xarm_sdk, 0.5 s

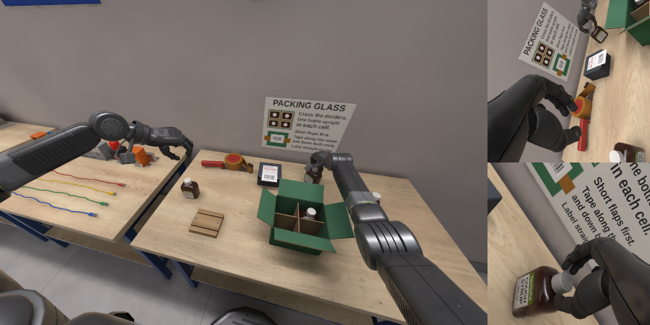R 752 -194 109, 29 -16 -94, 91 33 23, 39, tips 15 20 125, 24 73 126, 7 73 126, -10 40 66, -22 39 60. L 472 341 301, 34 1 -94, -58 79 -20, 22, tips 15 -28 124, 23 -65 126, 6 -65 125, -10 -41 66, -21 -40 59. Base. Head 13 40. Camera 77 22 656, 74 18 -65, 23 -97 0
right.set_servo_cartesian([752.3, -193.6, 108.8, 166.3, 14.0, 106.7])
right.set_gripper_position(343)
right.move_thumb(14.9, 19.6, 124.5)
right.move_index(23.6, 73.3, 125.6)
right.move_middle(6.5, 73.3, 125.5)
right.move_ring(-9.8, 40.0, 65.6)
right.move_little(-21.5, 39.3, 59.7)
left.set_servo_cartesian([472.1, 340.8, 301.1, -167.8, 16.1, -140.1])
left.set_gripper_position(193)
left.move_thumb(14.8, -28.4, 124.4)
left.move_index(23.5, -64.9, 125.7)
left.move_middle(6.3, -65.4, 125.2)
left.move_ring(-9.7, -40.6, 65.7)
left.move_little(-21.0, -39.6, 59.1)
base.move(0.0, 0.0, 0.0)
head.move(13.4, 39.9)

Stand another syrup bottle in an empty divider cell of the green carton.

right.set_servo_cartesian([753.0, -192.8, 104.9, 166.1, 14.1, 106.6])
right.set_gripper_position(283)
right.move_thumb(14.9, 25.6, 124.5)
right.move_index(23.6, 67.3, 125.7)
right.move_middle(6.5, 67.4, 125.5)
right.move_ring(-9.8, 40.1, 65.7)
right.move_little(-20.9, 39.3, 59.3)
left.set_servo_cartesian([471.8, 340.9, 301.3, -167.8, 16.1, -140.1])
left.set_gripper_position(194)
left.move_thumb(14.9, -28.3, 124.4)
left.move_middle(6.3, -64.7, 125.2)
left.move_ring(-9.7, -40.6, 65.4)
left.move_little(-20.8, -39.5, 59.0)
head.move(13.3, 39.9)
